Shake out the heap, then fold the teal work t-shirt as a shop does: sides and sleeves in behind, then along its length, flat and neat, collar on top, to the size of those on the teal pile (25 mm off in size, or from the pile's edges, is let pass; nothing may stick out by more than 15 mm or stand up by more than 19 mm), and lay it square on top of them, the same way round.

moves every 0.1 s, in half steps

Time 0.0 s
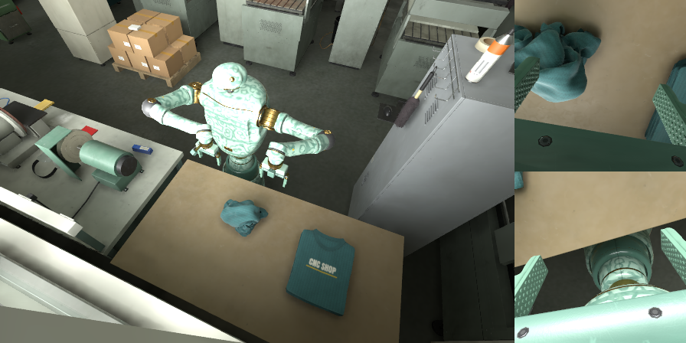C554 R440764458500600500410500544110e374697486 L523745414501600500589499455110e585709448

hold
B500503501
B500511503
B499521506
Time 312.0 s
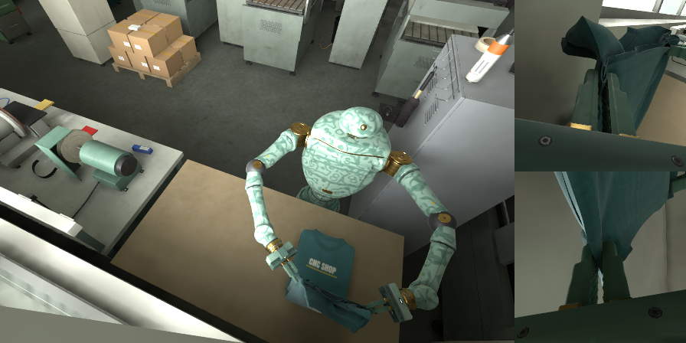C554 R544732297557500418582500557007e503722414 L595732277402500480480500598006e686717349

L502498501
hold
L501498502498502501500
L501498502
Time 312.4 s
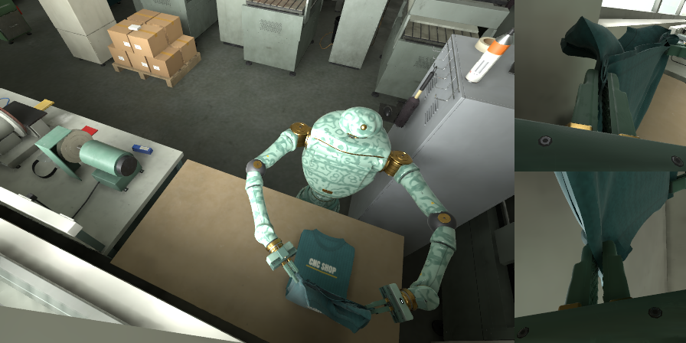C554 R544732297557500418582500557007e503722414 L596732277402500481481500598006e685717349

hold
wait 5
R501502504 L501502502
R499508504 L499508502
R497516505 L497516505
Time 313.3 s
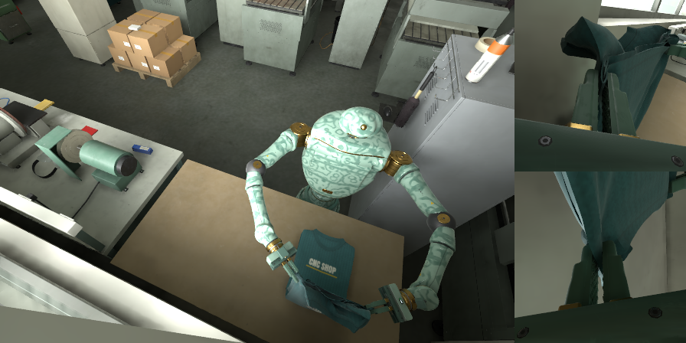C554 R544733298557500418582500557007e503723414 L595733277402500481481500598006e685718349

R498524507 L499524509
R502526512 L502528512
R503528516 L504526513
R506524519500496500500 L508524519500502500500
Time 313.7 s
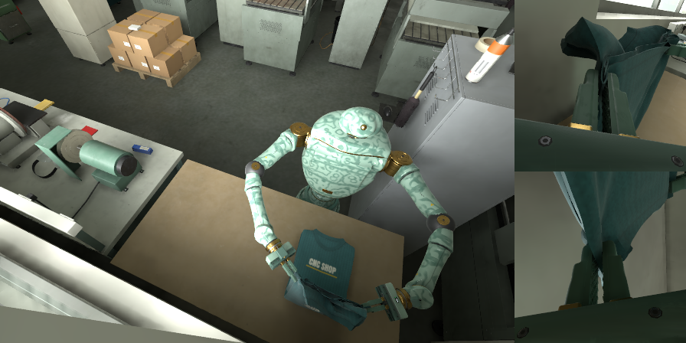C554 R544739299557500418582500557007e501727416 L595739279402500481481500598006e687721349

R510522524498494501500 L510520526498506501500
R511518530496492501500 L511518530496508501500
R514518533496490501500 L514518533496510501500
R515516535496490501500 L513518536496510501500e518500505
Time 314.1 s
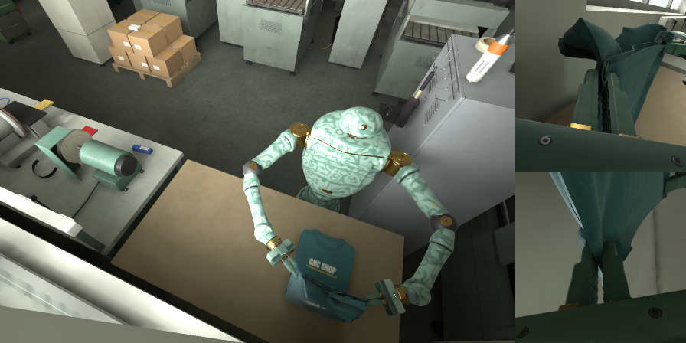C554 R547744305562499421579502562007e499731419 L598744285401499487487502599006e691723350

R514518533498490501500 L512518534498510501500e516502504
R512518532497488503500 L512518532498512501500e511508503
R511520530497488503500e493502511 L513520529496512501500
R513522529498490501500e494504508 L511520528496510501500
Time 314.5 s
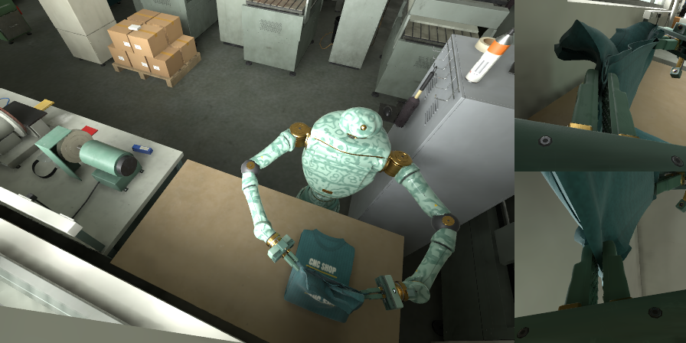C554 R549748312568498426574504568007e496733422 L601748291400498494494504600006e695724351

R513520529496490501500 L509520531496510501500
R511520528497488503500 L511520530496512501500
R513520527497488503500 L513520527496512501500
R513520527496488501500 L511520528496512501500
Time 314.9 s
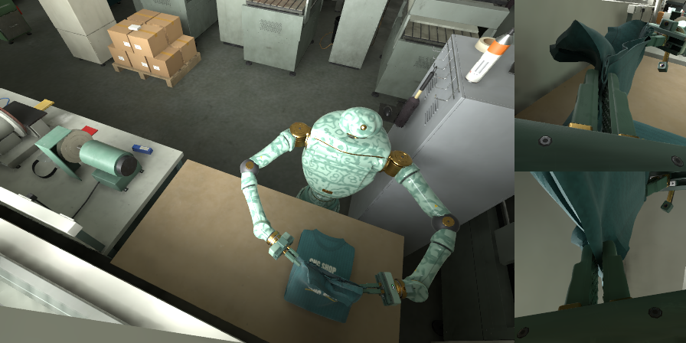C554 R552753318573498432568507573007e495735424 L603753298400497502502507600006e696727352

R513520529496488501500 L511520528496512499500
R511520528497488503500 L511520528496512499500
R511520528497488503500 L511522528496512501500
R510520526497488503500 L510520526496512501500
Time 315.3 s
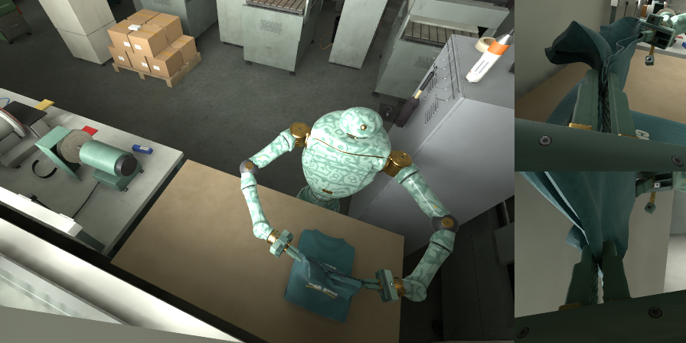C554 R554758324579497439561510578007e495737425 L605758304401497511511510599006e697729352

R509518522499488502500 L509516522496512499500
R507510515498492501500 L505510517
R505506509498496501500 L504506511498504501500
R504502505
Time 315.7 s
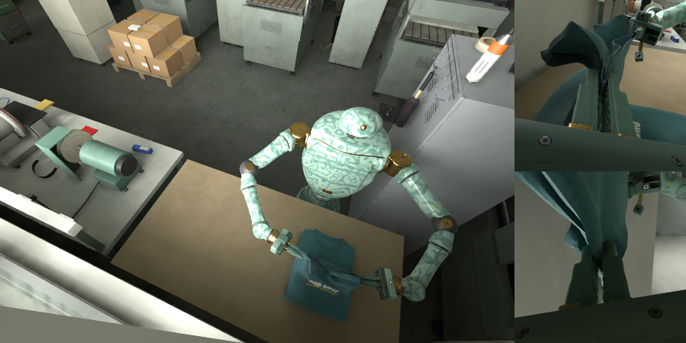C554 R556761328583497444556512582007e495738426 L607761307401498517516512598006e698730353

R501500504500498500500
L498498501500502500500
hold
hold
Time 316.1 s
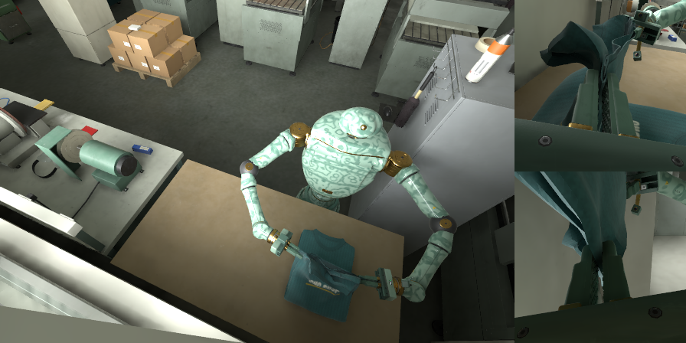C554 R556761328583497444556512582007e495738426 L607761307402498518518512598006e697731352

hold
hold
L501498502
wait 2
R502502506499498502500 L504502505498502501500
R505506511499496504500 L505506511498504499500
R508514520498492507500 L508514520495508497500
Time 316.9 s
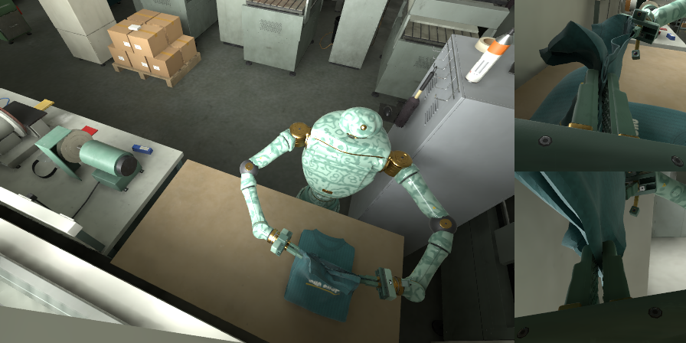C554 R556762329584498445554513583007e495738426 L607762308402498519519513597006e697731353

R511520528497488509500 L511522530490512495500
R515528535495486512500 L513528536488514493500
R518532538494484514500e498494501 L516532539486516494500
R516532539492482515500 L518532538484516495500
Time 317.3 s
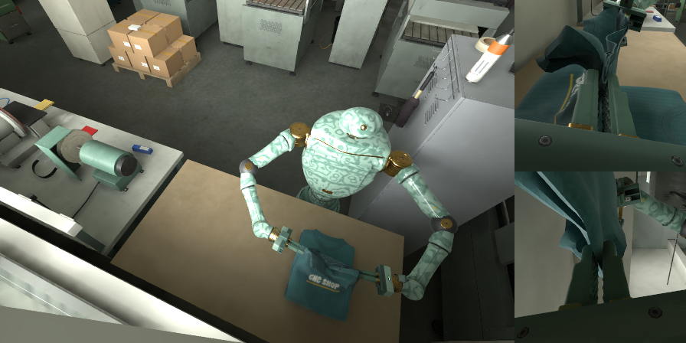C554 R559768336589504454544520587007e494738427 L610768315404504529529520594006e699732353

R516530537492484515500 L516532539484516495500e510510505
R515530535493486517500 L513530536483516493500e513514509
R514528531491486517500 L512528532481514493500e510508505
R513524527490486516500 L513526527482512495500
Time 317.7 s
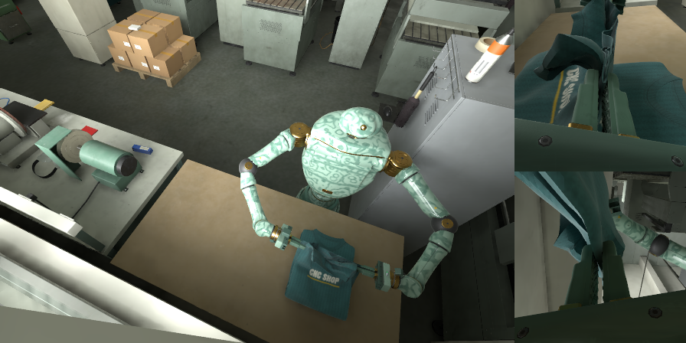C554 R562774343592512463531531590007e493737427 L613775323408513538540531586006e701734355

R510524526488488516500 L510524524480512496500
R509522522489490518500 L509520522480512496500e511508507
R508520520487490519500 L508520520478510496500
R510520518485490519500 L510520518478508496500
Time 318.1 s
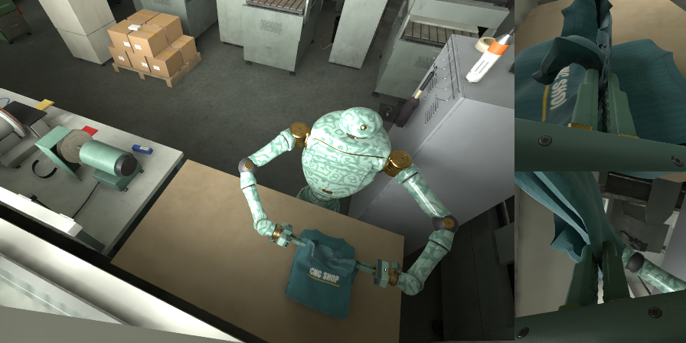C554 R564779348593520469521541589007e493736427 L615779327412520543547541578006e703735356

R508520519487492519500 L507518517476508497500e515504508
R508518519485492519500 L507518517476508497500e518506511
R507516517484494517500 L507516517476506497500e518506511
R507516515484494517500e495500510 L507516515474506498500e519504513
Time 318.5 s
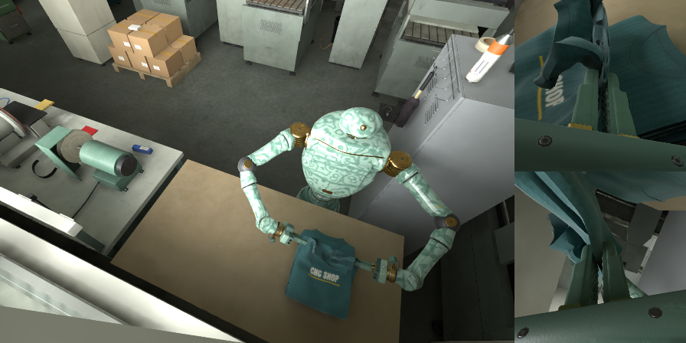C554 R566784352591531471508554584007e492735428 L617784331415531543553554565006e707736358

R505516515483494520500e495502510 L509516514476506497500
R504516513483494520500 L507516515477506499500
R507516515483494518500 L504516513475506499500
R507518515484494517500e495506510 L506516513475504499500
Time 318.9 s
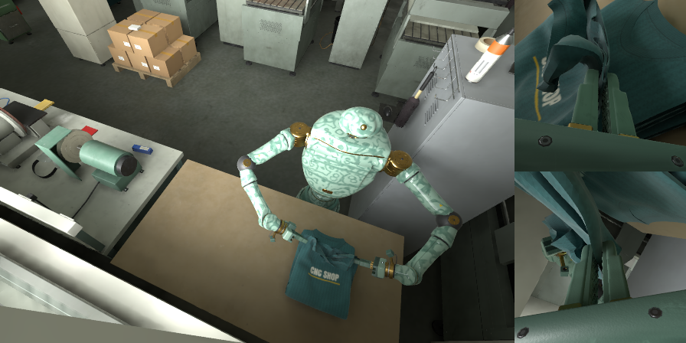C554 R567787354588539471497564577007e491735430 L618788334417538540555564553006e710736360

R504516513484494515500e495506510 L506516513477506499500e519510513
R504516513484494515500 L506516513479506498500
R506516513484494515500 L508518512477506499500
R506518513484494515500 L506516513477506499500e514506512
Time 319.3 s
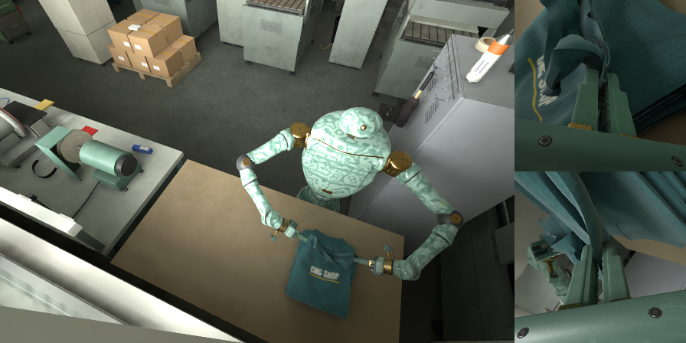C554 R568792357583546469484573566007e490736432 L619792337419546536558573537006e714737362

R504518513484494515500e497506509 L506516513477506499500e515514516
R504516513483494518500e496504507 L506518513477506501500e515518516
R506516513483496518500 L506518513477506501500e518516517
R505516511484496515500 L506516513477504499500e518514517
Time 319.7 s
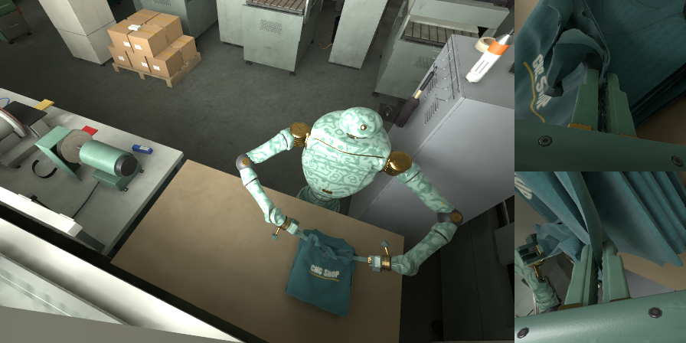C554 R569795360579551467474578557007e490736433 L620795339420551531558578523006e717741366

R504516511484496515500 L505516511477504499500e516514518
R503514510486496515500 L505514509481504500500e513512515
R503512510489498512500 L504512507485502498500e510508512
R502508506492498509500 L502508506489500499500
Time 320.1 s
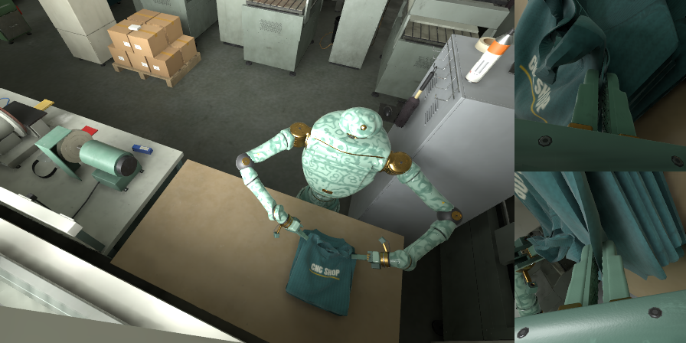C554 R570799362574556462463581546007e489734432 L621799341421556524559580507006e720743369

R501504504495500506500 L501502504492500500500
R501502504499500502500 L501502504
hold
hold
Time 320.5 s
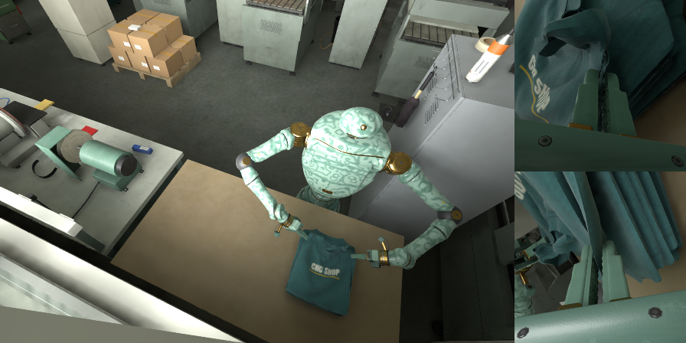C554 R570800362573557461461581544007e490733432 L621800342421557522559581505006e721743370

hold
hold
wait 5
R501500502498500501500 L502500501
hold
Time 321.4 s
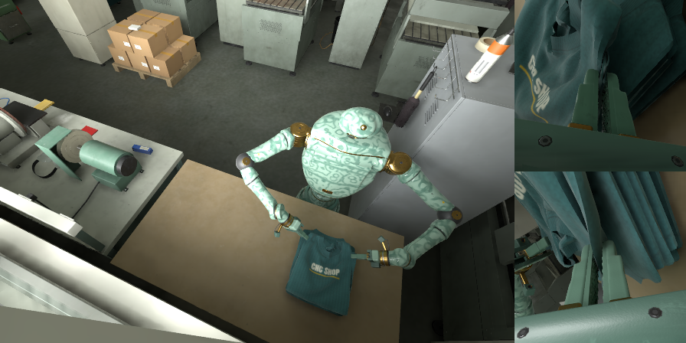C554 R570800362573556461461581544007e490733432 L621800342421557522559581505006e721743370

R500502506 L504502505498500501500
R500504508499502502500 L504504507496500501500
R501506510497502503500 L504506507496500501500
R502504508496500501500 L505506509496500501500
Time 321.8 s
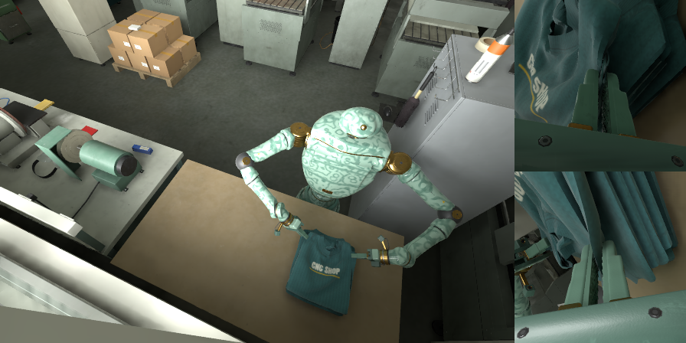C554 R571801364572557459460581543007e489732432 L622801343420557521558581503006e722743371

R501506510498500501500 L505506509
R501504510498502501500 L504504507498498501500
R502502506 L504502505
R501502504499500502500 L503500503498500501500
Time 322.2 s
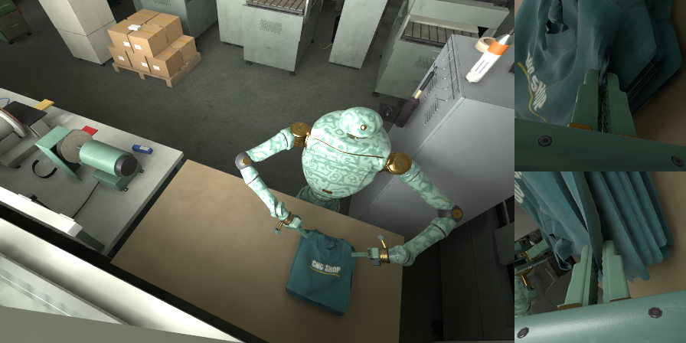C554 R571802365571556458460582542007e489733433 L623802344420556519558582502006e723744372

L502500501
hold
L501500502
hold
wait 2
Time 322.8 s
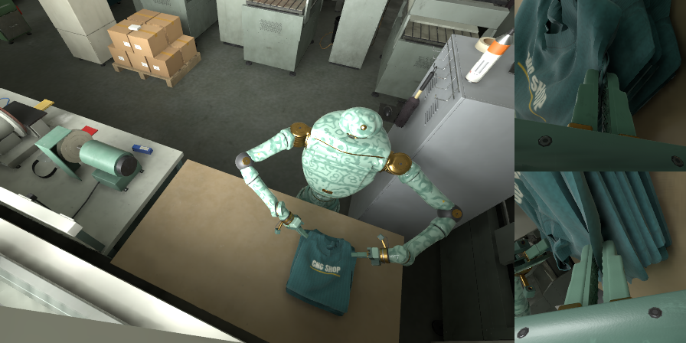C554 R571802365571557458460581542007e489732432 L623802344420556519558582502006e723745373

R502496499500500500507 L498496501499500498508
R502494499500500500514 L496492501499500498515
R503492497 L496492501500500500500
R505492496500500500508 L496492499501500502507
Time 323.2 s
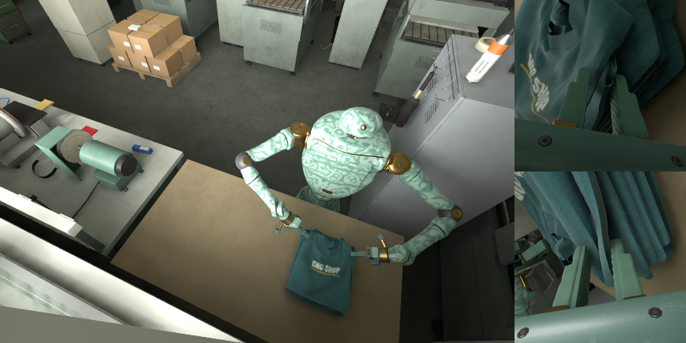C554 R571801365571557458460581542029e489731432 L622801344420557519558581502028e723744373

R503492497 L496492499
R502494499 L496492501
R497494503500502500500 L504494501500498500500
R488496510500504500500 L514498498499496498500
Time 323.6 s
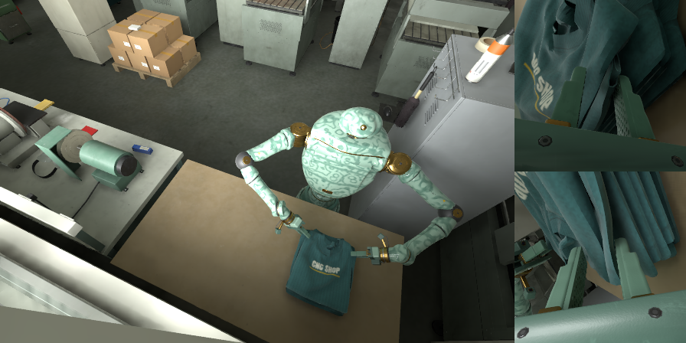C554 R571800365570557457460581542029e489730431 L623800344420557518558581503028e723744373

R481498514500506500500 L522498497500494500500
R478500517499508498500 L527498498498492501500
R475500520499512498500 L532500496498488501500
R473500521498514501500 L537500497500486500500
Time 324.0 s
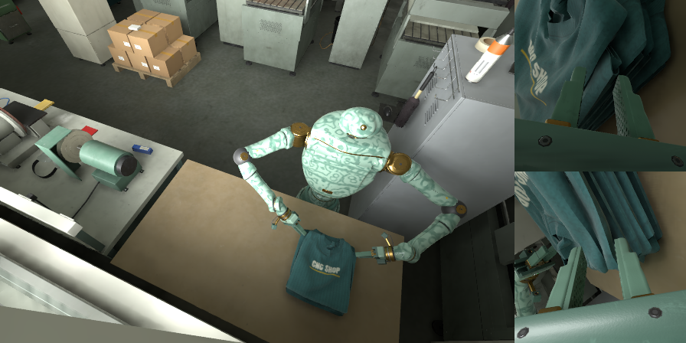C554 R566800369567556452464582545029e487728437 L629800343418557512557582506028e728742376

R473496521498516501500 L537496497500484500500
R475492520500518500500 L534492496500482500500
R478484517500518500500 L528482496500482500500
R481474514500520500500 L524474497500478500500
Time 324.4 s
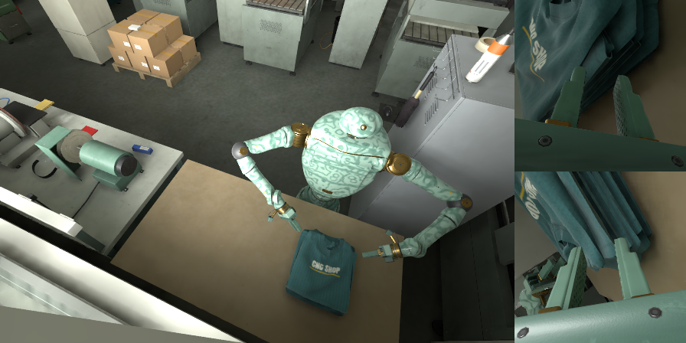C554 R561798372561556444469582548029e485722440 L635798342418557503556582513028e733737382

R486464510500524500500 L518464499500476500500
R490456507500528500500e504448501 L513456500500474500500
R495450504501528502500e502462508 L506448500498472501500
R499448502502526501500e502466508 L501446502498474501500
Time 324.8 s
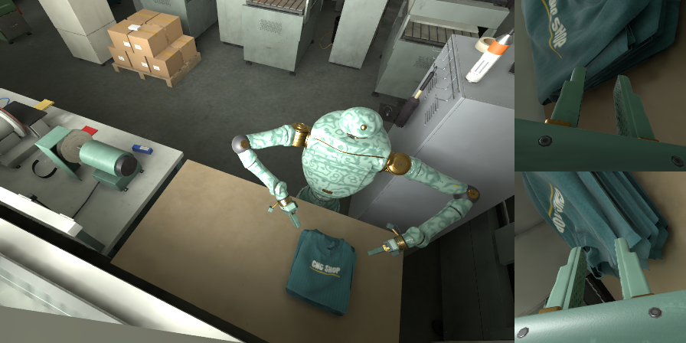C554 R558788374547556432480582554029e486711441 L638788342420557484552581525028e738729388

R502450501500524500500e508464498 L496448501501476502500e508484512
R504454499500524500500e512464490 L494452502501478502500e509480516
R503466497500518500500e512476490 L496464501501482502500
R504478499500510500500e510484491 L497476503501488502500
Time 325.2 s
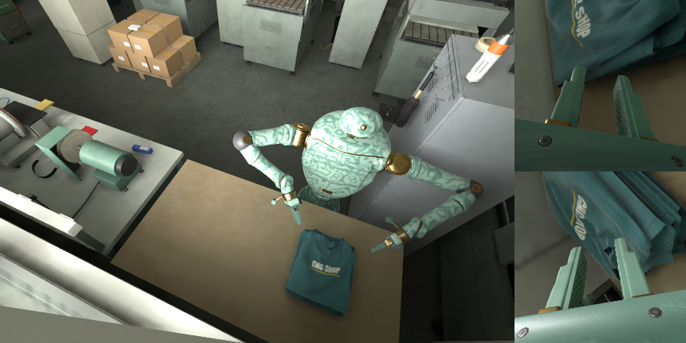C554 R559779374536557426489581557029e487704440 L638779342423557472548582533028e740724392

R502492499500506500500
hold
L500500500
R501498502
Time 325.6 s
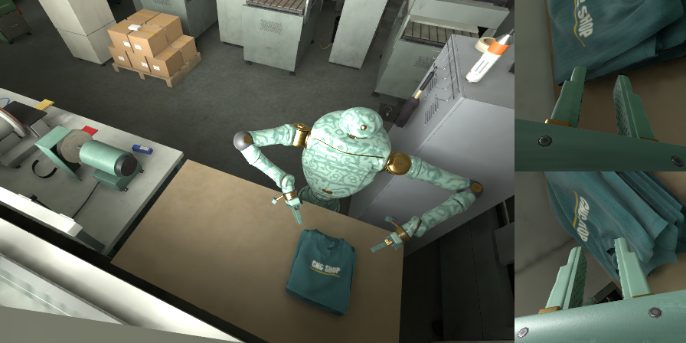C554 R559778373535557425490581557029e488703439 L637778342423557471547582534028e740724392

hold
R500500500 L500502500
R500502500e500500500 Le499498498
Re500500500 Le497492497
